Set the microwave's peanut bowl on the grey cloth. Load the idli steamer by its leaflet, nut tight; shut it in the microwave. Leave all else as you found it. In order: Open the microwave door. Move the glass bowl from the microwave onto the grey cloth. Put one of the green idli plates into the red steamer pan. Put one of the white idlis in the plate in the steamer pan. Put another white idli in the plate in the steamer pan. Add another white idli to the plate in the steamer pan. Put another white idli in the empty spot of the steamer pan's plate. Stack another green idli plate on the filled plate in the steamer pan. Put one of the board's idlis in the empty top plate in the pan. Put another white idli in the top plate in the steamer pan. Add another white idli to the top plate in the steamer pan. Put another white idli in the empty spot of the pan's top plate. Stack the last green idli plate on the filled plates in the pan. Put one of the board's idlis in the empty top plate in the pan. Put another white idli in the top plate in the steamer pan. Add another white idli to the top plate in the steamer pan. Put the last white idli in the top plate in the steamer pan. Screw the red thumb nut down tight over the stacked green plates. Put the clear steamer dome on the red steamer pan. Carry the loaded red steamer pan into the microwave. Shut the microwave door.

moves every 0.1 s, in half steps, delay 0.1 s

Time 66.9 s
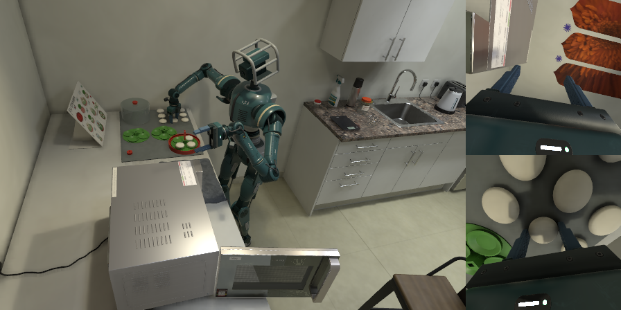C536 R425784730500600500544500590055e478698773 L481685523417508445492400498088e575737543

R500494500
R500458496e513504506
R504422483500500500495e519504510
R513426452e500502500
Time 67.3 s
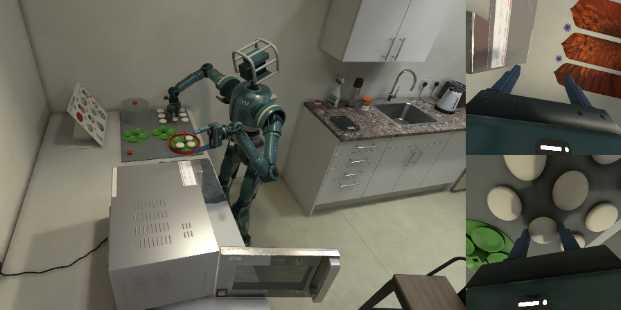C536 R426775729500600500544500590055e481698774 L480685524417508445491400498088e575737543

R521456421e475500486
R524484403e452502471
R526496397499502498500e443504464
R528500397
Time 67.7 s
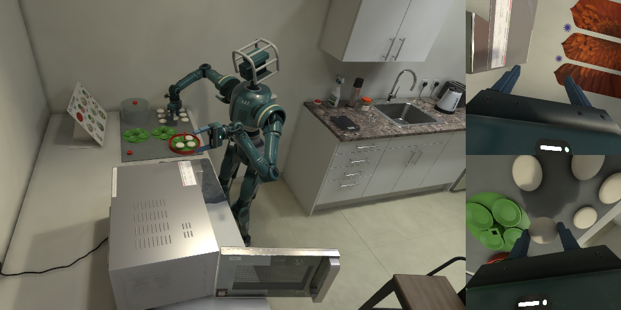C536 R430770713500600501544500590054e476698772 L480685523417508445491400498088e575737543

R528500397500502500500
R528500397
R530500396
R529500398e434500425
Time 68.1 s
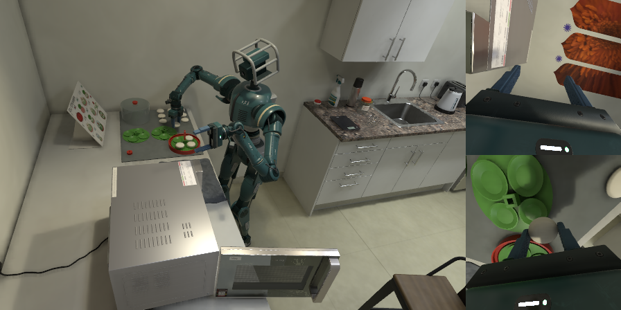C536 R436770688500600501546499589054e458700757 L481685523417508445491400498088e575737543

R528500397498502501500e438498417
R526500397e442498413
R527500404
R517500440
